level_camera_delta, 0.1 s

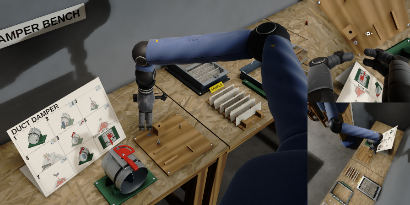R -28 1078 1030, 0 100 -1, 0 -1 -100, 24, tips 0 -24 159, 15 22 160, -15 22 161. Base. Camera 2086, 0 68 73, 100 0 0

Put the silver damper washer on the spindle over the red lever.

R502535514501521498501t500500500i500500500m500500500 B500500500
